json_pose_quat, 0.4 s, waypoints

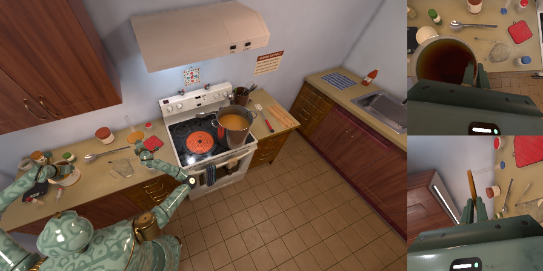R 579 -276 360, 95 19 -26, -26 -5 -96, 8. L 509 103 410, 56 -6 -83, -25 -96 -10, 8. Base. Camera -194 -461 1234, 58 -22 -79, -39 -92 -3
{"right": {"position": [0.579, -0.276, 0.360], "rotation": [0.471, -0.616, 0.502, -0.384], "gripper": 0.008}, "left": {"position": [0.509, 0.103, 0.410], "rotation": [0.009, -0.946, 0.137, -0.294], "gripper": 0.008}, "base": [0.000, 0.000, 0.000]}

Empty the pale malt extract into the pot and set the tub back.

{"right": {"position": [0.579, -0.277, 0.360], "rotation": [0.472, -0.616, 0.501, -0.383], "gripper": 0.000}, "left": {"position": [0.509, 0.103, 0.414], "rotation": [0.022, -0.945, 0.141, -0.296], "gripper": 0.000}, "base": [0.002, -0.087, -0.002]}
